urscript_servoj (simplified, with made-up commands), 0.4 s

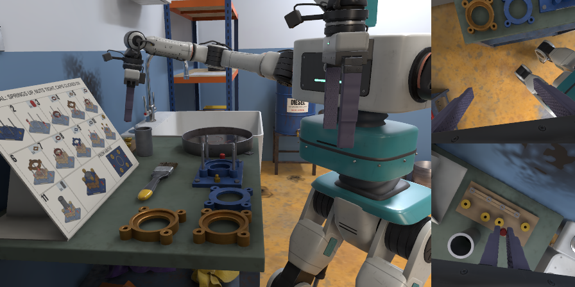R joints 116 75 -105 73 -89 92 14, 477 -584 114, 17 -5 -98, -30 -95 0, 14. L joints 121 46 -88 122 121 -99 39, 320 164 187, 0 0 -100, -64 -77 -1, 128. Torso joints 305. Base. Camera 808 548 331, -50 -82 -27, -85 52 -2
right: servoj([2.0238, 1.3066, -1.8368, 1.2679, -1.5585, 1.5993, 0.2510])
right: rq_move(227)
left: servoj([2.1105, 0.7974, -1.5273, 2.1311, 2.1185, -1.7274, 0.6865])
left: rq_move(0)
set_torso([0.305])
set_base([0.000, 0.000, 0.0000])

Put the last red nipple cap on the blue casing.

right: servoj([2.1291, 1.3223, -1.8966, 1.6174, -1.5236, 1.6394, 0.5797])
right: rq_move(255)
left: servoj([2.1154, 0.7961, -1.5236, 2.1253, 2.1247, -1.7329, 0.6849])
set_torso([0.302])
set_base([0.000, 0.000, -0.0004])
